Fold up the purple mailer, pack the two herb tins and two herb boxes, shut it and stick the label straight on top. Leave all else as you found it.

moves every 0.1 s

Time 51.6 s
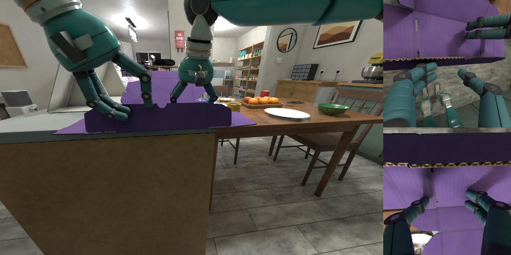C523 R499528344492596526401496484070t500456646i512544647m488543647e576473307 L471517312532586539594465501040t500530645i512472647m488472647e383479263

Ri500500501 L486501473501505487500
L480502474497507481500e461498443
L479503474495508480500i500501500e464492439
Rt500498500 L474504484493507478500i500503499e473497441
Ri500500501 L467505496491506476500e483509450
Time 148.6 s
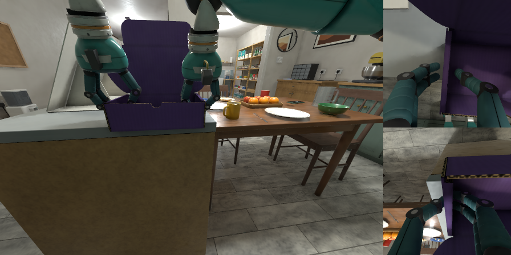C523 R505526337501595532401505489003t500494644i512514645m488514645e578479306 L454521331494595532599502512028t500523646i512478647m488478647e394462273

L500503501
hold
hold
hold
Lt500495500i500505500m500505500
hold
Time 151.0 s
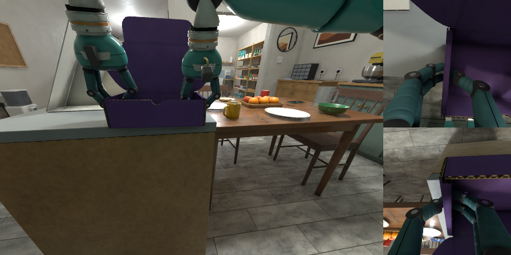C523 R505524337501595532401505489003t500494644i512514645m488514645e577478306 L454519331494595532599502512003t500509644i512489646m488489646e394460272

R500478500e499485502 L500478500500500499500
R500476500 L500476500
R499482500 L500481500
R499492500
hold
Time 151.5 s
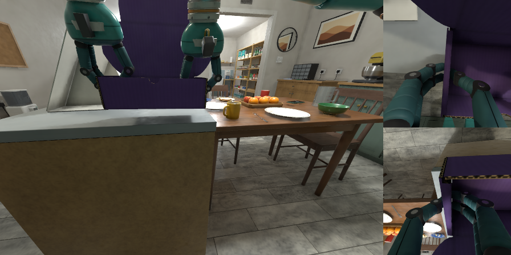C523 R505514338501595532401505489003t500494644i512514645m488514645e577472307 L454509331495595532599501512003t500509644i512489646m488489646e394456272

R500500500
R500500500
hold
L501500500
R500500498 L501499500
R500500498
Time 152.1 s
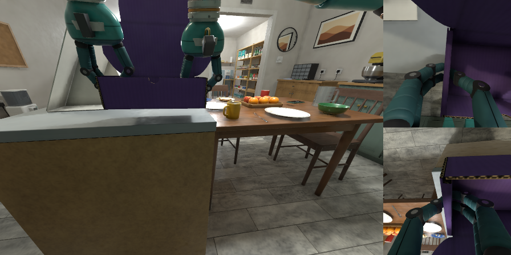C523 R505513337502595532401505489003t500494644i512514645m488514645e577472307 L454509331495595532599501512003t500509644i512489646m488489646e394456272

Rt500521488i500484493m500484493
Ri500485493
Rt500523486i500482492m500482492
Rt500519490i500486494m500486494
Rt500518490i500487494m500487494 B500501500
B500502500
B500504500
Rt500520489i500486494m500485494 B500506500
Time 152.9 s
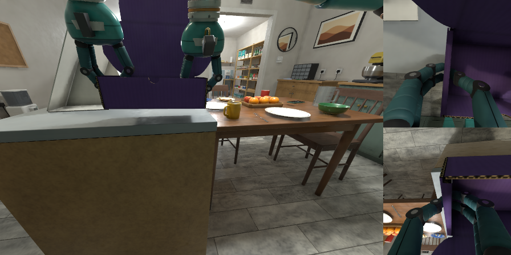C523 R505513337502595532401505489004t500493644i512514645m488514645e577472307 L454509331495595532599502512003t500509644i512489646m488489646e394456272

Rt500518490i500487495m500487495 B500507500
Rt500521488i500485493m500484493 B501508500
Rt500524486i500482492m500482492 B501510500
Rt500526483i500480490m500480490 B501512500
B500513501
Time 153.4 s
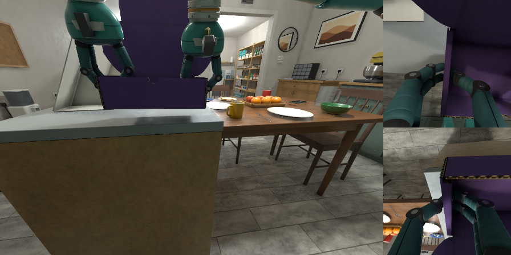C523 R505513337502595532401505489003t500494644i512514644m488514645e577472307 L454509331495595532599502512003t500509644i512489646m488489646e394456272

B500514501
Ri500480491 B501516500
B501517500
B501518500
B501520500
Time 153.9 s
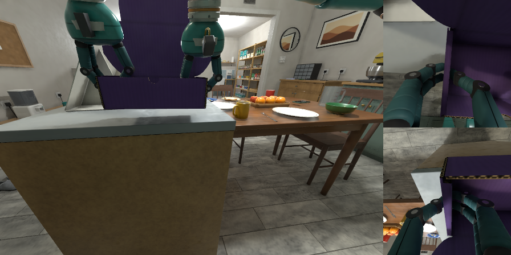C523 R505513337502595532401505489003t500494644i512514644m488514645e577472307 L454509331495595532599501512003t500509644i512489646m488489646e394456272

B501522500
L500499500 B501523500
B501524500
B501525501
B502526501
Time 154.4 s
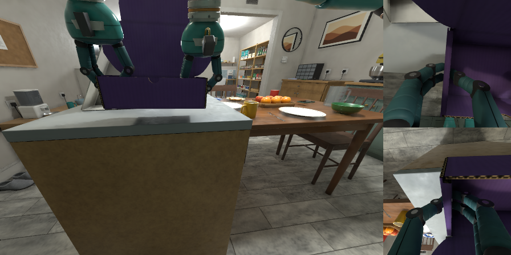C523 R505513337502595532401505489003t500494644i512514644m488514645e577472307 L454509331495595532599502512003t500509644i512489646m488489646e394456272

B502527500
B501529500
B501530500
B502531500
B502532501
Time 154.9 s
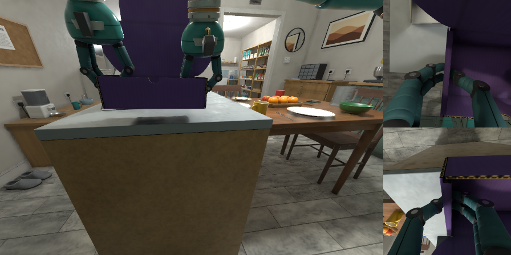C523 R505513337502595532401505489003t500494644i512514644m488514645e575472307 L454509331495595532599501512003t500509644i512489646m488489646e392456272

B501533501
B501534500
B502535500
B502535500
B502536501
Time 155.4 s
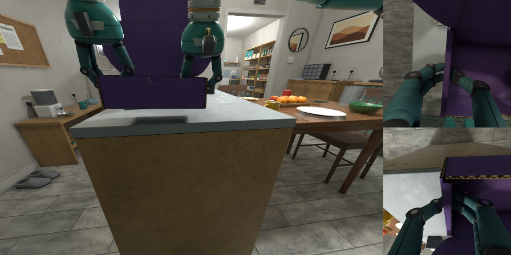C523 R505513337502595532401505489003t500494644i512514644m488514645e577472307 L454509331495595532599501512003t500509644i512489646m488489646e394456272

B502536501
B502537500
B502538500
B502539501
B502539501
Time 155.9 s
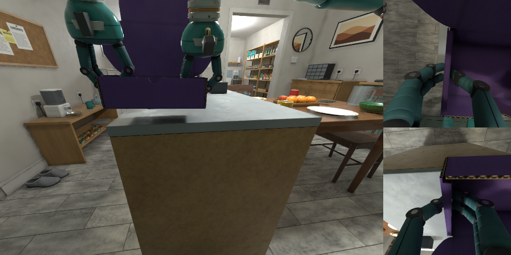C523 R505513337502595532401505489003t500494644i512514644m488514645e577472307 L454509331495595532599501512003t500509644i512489646m488489646e394456272

B502539500
B502539500
B502539500
B502540501
B502540501
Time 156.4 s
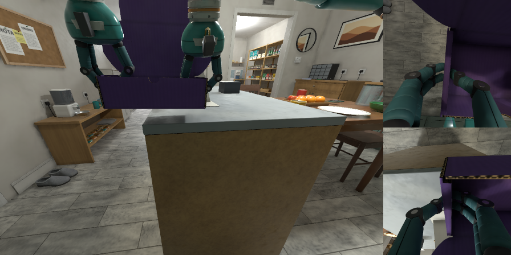C523 R505513337502595532401505489003t500494644i512514644m488514645e575472306 L454509331495595532599501512003t500509644i512489646m488489646e391456272

B502541500
B502541500
B502541501
B501540501
B501539500
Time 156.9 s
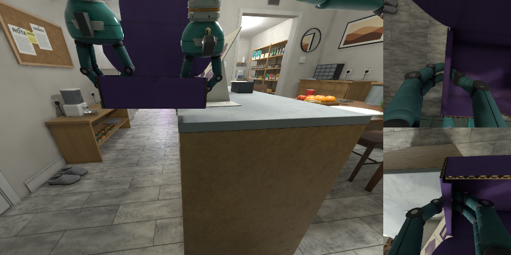C523 R505513337502595532401505489003t500494644i512514644m488514645e577472307 L454509331495595532599501512003t500509644i512489646m488489646e394456272

B502539500
B502540500
B502540501
B502539501
B502538500
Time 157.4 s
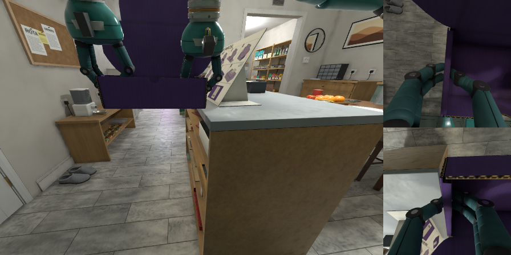C523 R505513337502595532401505489003t500494644i512514644m488514645e577472307 L454509331495595532599501512003t500509644i512489646m488489646e394456272

B502537500
L501500500 B502537501
B502537501
B502536500
B502535500
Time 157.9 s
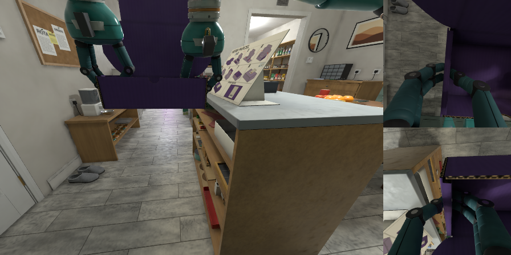C523 R505513337502595532401505489003t500494644i512514644m488514645e577472307 L454509331495595532599501512003t500509644i512489646m488489646e394456272

B502534500
B501534500
B501533501
B502532501
B502531500
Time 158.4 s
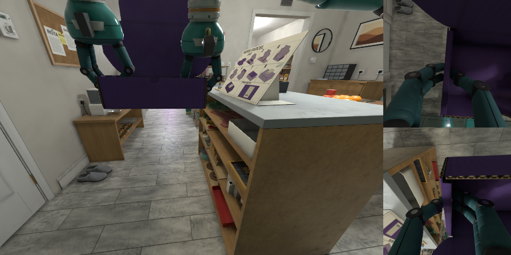C523 R505513337502595532401505489003t500494644i512514644m488514645e577472307 L454509331495595532599501512003t500509644i512489646m488489646e394456272

B501530500
B501528500
B501527500
B501526501
B502525501
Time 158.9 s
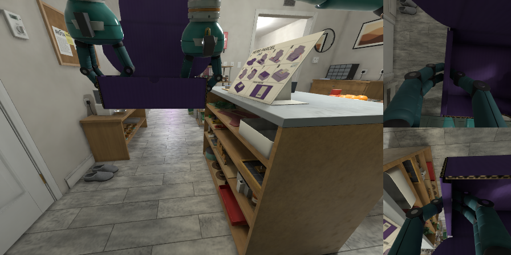C523 R505513337502595532401505489003t500494644i512514644m488514645e577472307 L454509331495595532599501512003t500509644i512489646m488489646e394456272

B502524500
B501523500
B501522500
B501520500
B501519500
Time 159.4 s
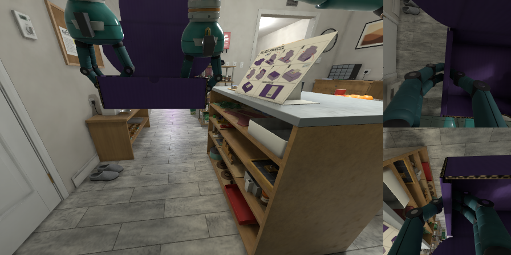C523 R505513337502595532401505489003t500494644i512514644m488514645e577472307 L454509331495595532599501512003t500509644i512489646m488489646e394456272

B501517500
B501516500
B500515501
B500513501
B501511500
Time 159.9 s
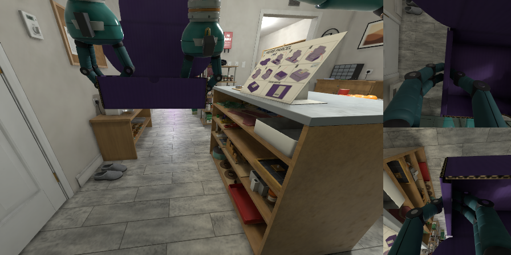C523 R505513337502595532401505489003t500494644i512514644m488514645e577472307 L454509331495595532599501512003t500509644i512489646m488489646e394456272

B501510500
B500509500
B500507500
B500505500
B500504500
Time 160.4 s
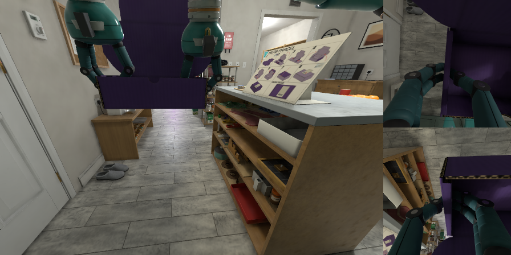C523 R505513337502595532401505489003t500494644i512514644m488514645e577472307 L454509331495595532599501512003t500509644i512489646m488489646e394456272

hold
hold
hold
hold
R500500500 B501500500
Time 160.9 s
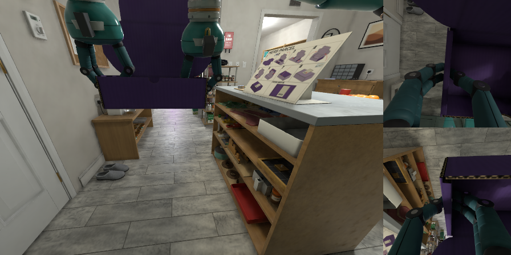C523 R505513337502595532401505489003t500494644i512514644m488514645e577472307 L454509331495595532599501512003t500509644i512489646m488489646e394456272

B504501500
B508501499
Rt500523486i500482492m500483493 B512501499
Rt500526483i500480490m500480491 B515501499
B519501498
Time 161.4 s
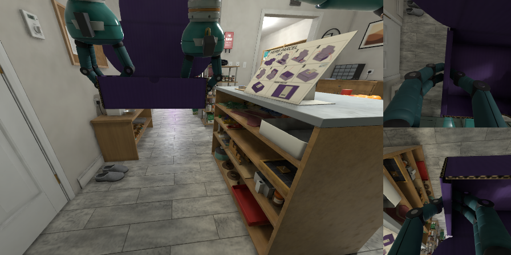C523 R505513337502595532401505489003t500494644i512514644m488514645e577472307 L454509331495595532599501512003t500509644i512489646m488489646e394456272

Rt500521488i500484493m500485494 B523501498
Rt500518490i500486494m500487495 B526502498
B529503497
B533503497
B537502497
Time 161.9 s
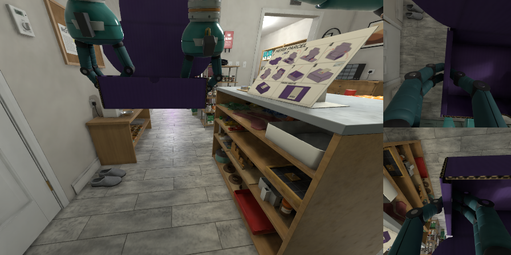C523 R505513337502595532401505489004t500493644i512514644m488514645e577472307 L454509331495595532599501512003t500509644i512489646m488489646e394456272

B540502496
B543503496
B546504496
B549504496
B552504495
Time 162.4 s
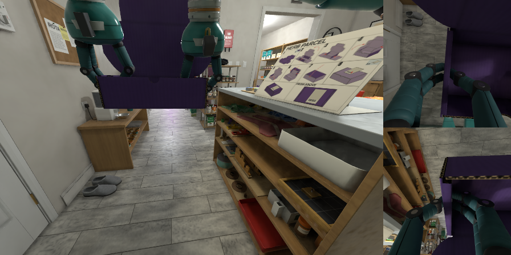C523 R505513337502595532401505489004t500493644i512514644m488514645e577472309 L454509331495595532599501512003t500509644i512489646m488489646e393456275

B555504495
L500500501 B557504495
Lt500473483i500525486m500524488 B559504495
B562504494
B564504494
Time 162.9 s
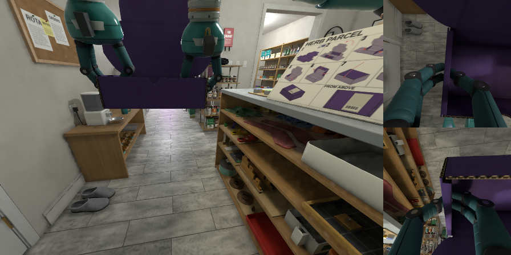C523 R505513337502595532401505489004t500493644i512514644m488514645e576472310 L454509331495595532599501512003t500509644i512489646m488489646e393456276

B565504494
B567505494
B568505494
B570505494
B572505494
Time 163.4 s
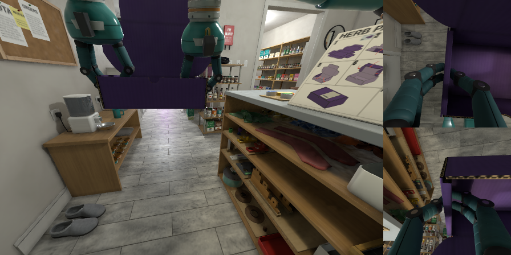C523 R505513337502595532401505489004t500493644i512515644m488514645e577472307 L454509331495595532599501512003t500509644i512490646m488489646e394456272

B572505494
B572505493
B574505493
B574505493
B575505493
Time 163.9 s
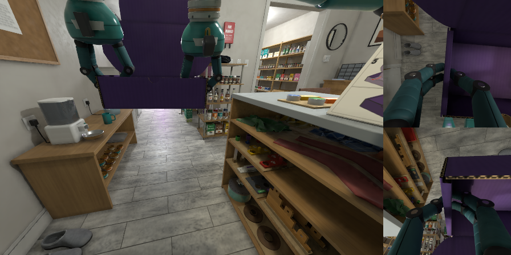C523 R505513337502595532401505489004t500493644i512515644m488514645e577472307 L454509331495595532599501512003t500509644i512490646m488489646e394456272

B574505494
B574505494
B573505493
B574505493
B573505494
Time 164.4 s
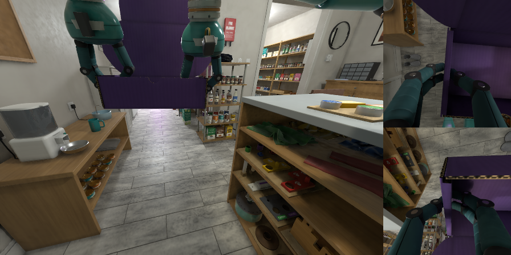C523 R505513337502595532401505489004t500493644i512515644m488514645e577472307 L454509331495595532599501512003t500509644i512490646m488489646e394456272

B571505494
B569505494
B568505494
B568505494
B566504494
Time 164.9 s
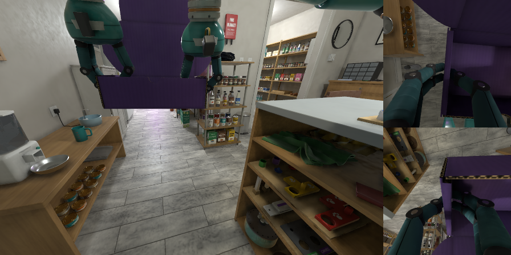C523 R505513337502595532401505489004t500493644i512515644m488514645e577472307 L454509331495595532599501512003t500509644i512490646m488489646e394456272

B564504494
B562504494
B560504494
B557504495
B554504495
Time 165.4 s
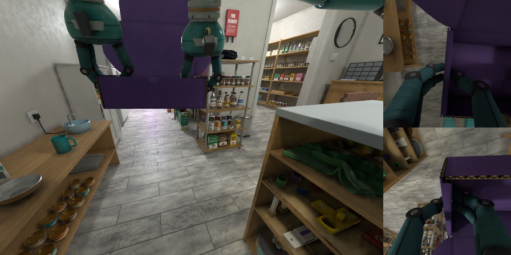C523 R505514337502595532401505489004t500493644i512515644m488514645e577472306 L454509331495595532599501512003t500509644i512490646m488489646e394456272

B552504495
B549504496
B547504496
B544503496
B540503496
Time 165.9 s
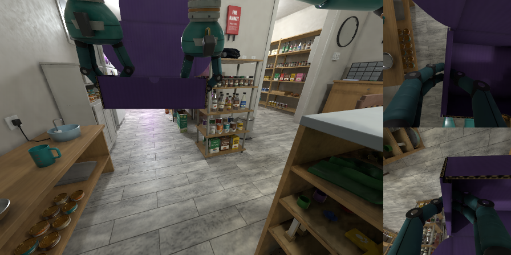C523 R505513337502595532401505489004t500493644i512515644m488514645e577472306 L454509331495595532599501512003t500509644i512490646m488489646e394456272

B536502497
B533502497
B530502498
B526502498
B522502498
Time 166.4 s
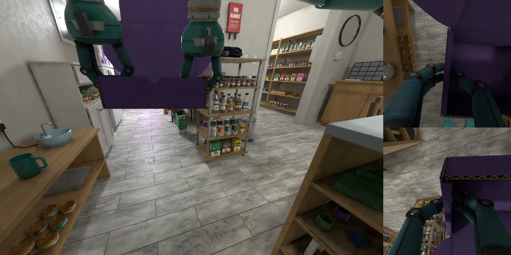C523 R505514337502595532401505489004t500493644i512515644m488514645e577472306 L454509331495595531599501512003t500509644i512490646m488489646e394456272

B519502498
B516501498
B512501499
B508501500
hold
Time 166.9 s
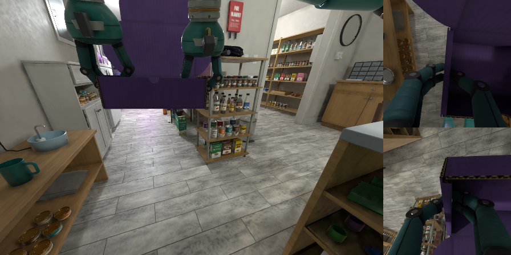C523 R505514337502595532401505489004t500493644i512515644m488514645e577472306 L454509331495595531599501512003t500509644i512490646m488489646e394456272

B501500498
B502501494
B505503488
B509504481
B511506475
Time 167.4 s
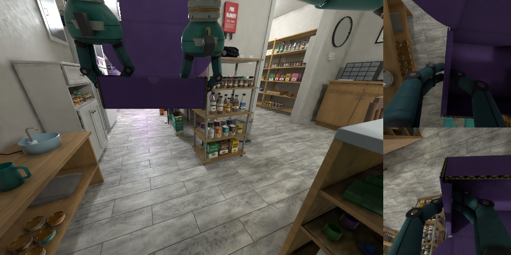C523 R505513337502595532401505489004t500493644i512515644m488514645e577472307 L454509331495595532599501512003t500509644i512490646m488489646e394456272

B513507469
B516508464
B518510458
B520511452
B523511447
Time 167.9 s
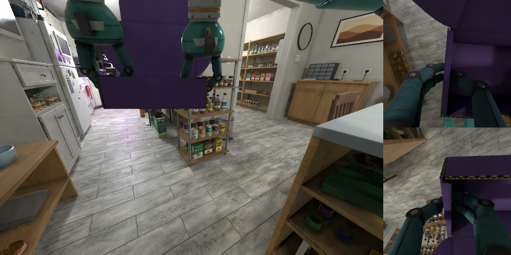C523 R505513337502595532401505489004t500493644i512515644m488514645e577472307 L454509331495595532599501512003t500509644i512490646m488489646e394456272

B525512442
B527514438
B528515434
B530515431
B532515427
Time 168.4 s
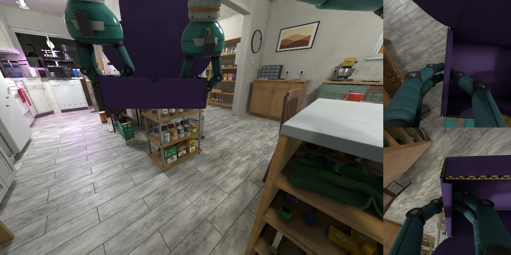C523 R505513337502595532401505489004t500493644i512515644m488514645e577472307 L454509331495595532599501512003t500509644i512490646m488489646e394456272

B533515425
B534516421
B534517420
B535517418
B536517418
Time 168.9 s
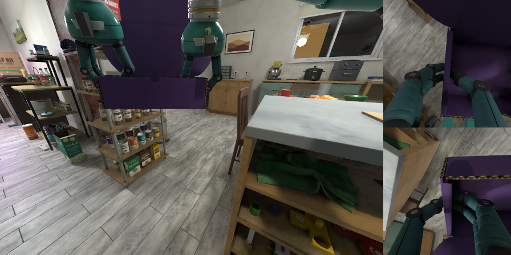C523 R505513337501595532401505489004t500493644i512515644m488514645e577472307 L454509331495595532599501512003t500509644i512490646m488489646e394456272

B536517417
B536517417
B535517418
B535517418
B535517420
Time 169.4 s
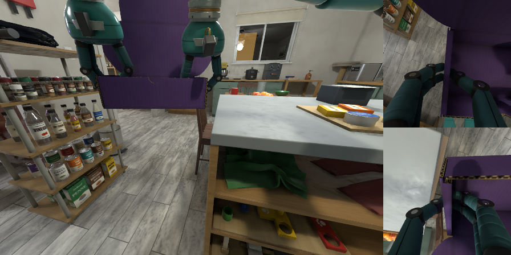C523 R505513337501595532401505489004t500493644i512515644m488514645e577472307 L454509331495595531599501512003t500509644i512490646m488489646e394456272

B534517422
B533516425
B531515427
B530514430
B528514434
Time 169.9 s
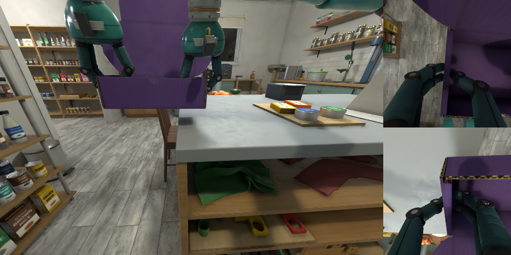C523 R505513337501595532401505489004t500493644i512515644m488514645e577472307 L454509331495595531599501512003t500509644i512490646m488489646e394456272

B526514439
B524513443
B522511448
B521510453
B518509458
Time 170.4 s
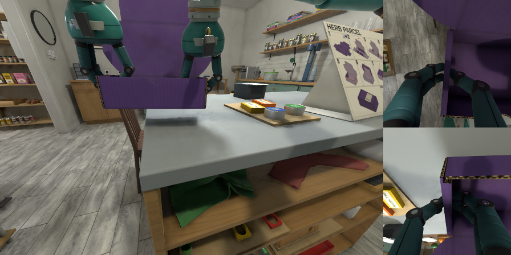C523 R505513337501595532401505489004t500493644i512515644m488514645e578472306 L454509331495595531599501512003t500509644i512490646m488489646e394456275

B515508464
B513507469
B510506475
B508505482
B505503488
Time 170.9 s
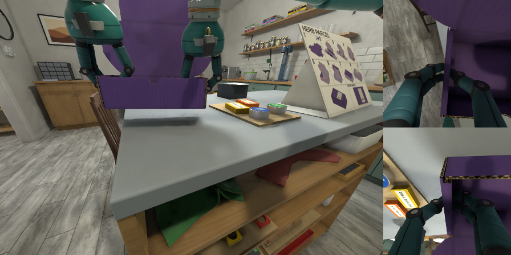C523 R505514337501595532401505489004t500493644i512515644m488514645e577472307 L454509331495595531599501512003t500509644i512490646m488489646e394456272

hold
hold
hold
hold
hold
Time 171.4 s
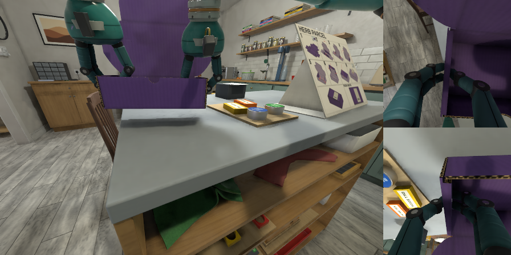C523 R505513337502595532401505489004t500493644i512515644m488514645e577472307 L454509331495595532599501512003t500509644i512490646m488489646e394456272

R507503512 L506503512
R513507524501500500500 L513506522501500499500
R515513526 L515512524
R512517521 L512517520
R508523514 L507523513
